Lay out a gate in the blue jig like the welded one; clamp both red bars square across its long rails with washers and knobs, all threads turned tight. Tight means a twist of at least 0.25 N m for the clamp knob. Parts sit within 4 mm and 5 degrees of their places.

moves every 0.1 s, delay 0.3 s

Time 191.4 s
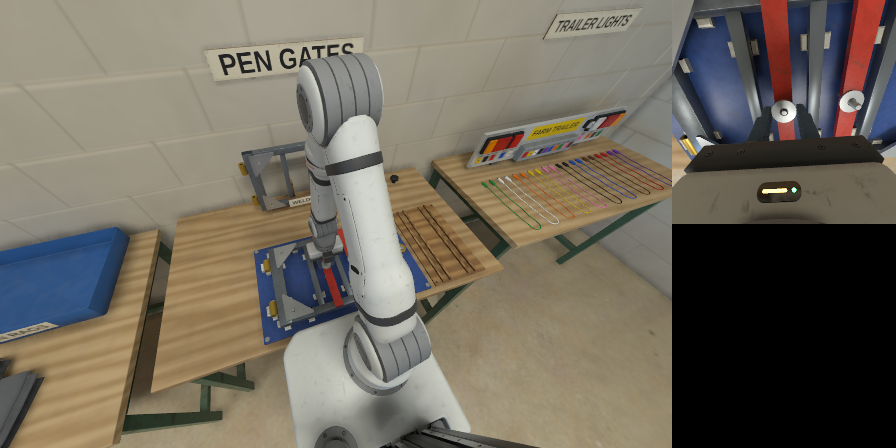C551 R492684348500600499595500531035e501535329

hold
R500501500
hold
hold
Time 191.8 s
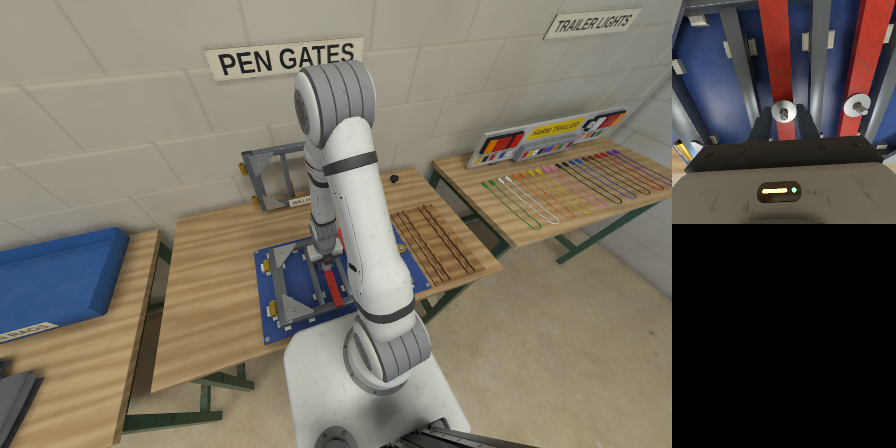C551 R492687348500600499595500531035e500537330

R500500500500500500510
hold
hold
hold
R501496499
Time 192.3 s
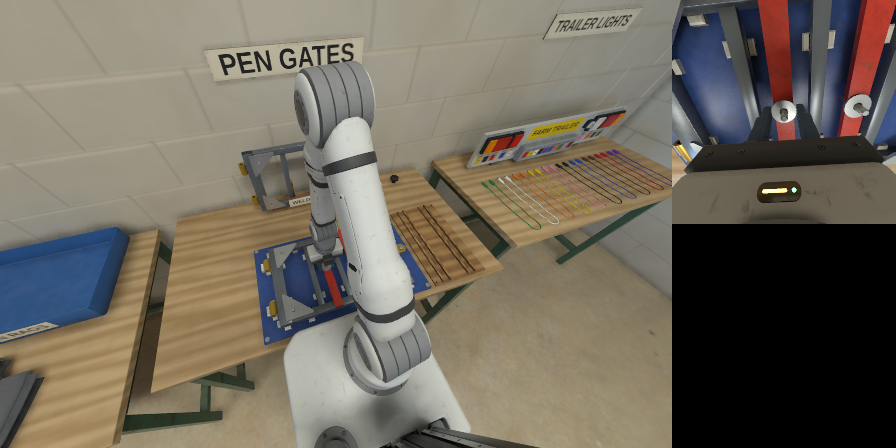C551 R492687348500600499595500531041e500537331

R501489499
R506482507500498500500
R514476521500494500500
R524479536500491500500
